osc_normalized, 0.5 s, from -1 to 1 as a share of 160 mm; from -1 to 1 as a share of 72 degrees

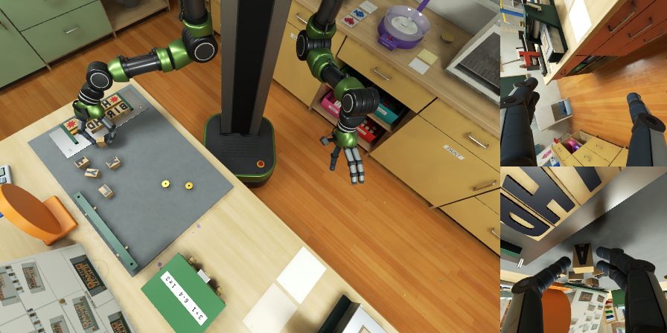R 327 -552 39, 52 9 -85, -18 98 0, 38, tips 0 -28 145, 12 27 147, -12 27 147. L 495 295 176, 77 14 -62, -61 -9 -78, 126, tips 0 75 145, 12 -74 147, -12 -74 147. Base. Camera 793 -92 869, -41 10 -91, 2 99 10

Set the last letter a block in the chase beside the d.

[0.000, 0.000, 0.000, 0.000, 0.000, 0.000, 0.84, 0.000, 0.057, 0.000, 0.000, -0.054, -0.001, 0.000, -0.071, 0.000, 0.000, 0.000, 0.000, 0.000, 0.000, 0.000, -1.00, 0.000, 0.000, 0.000, 0.000, 0.000, 0.000, 0.000, 0.000, 0.000, 0.000, 0.000, 0.000]
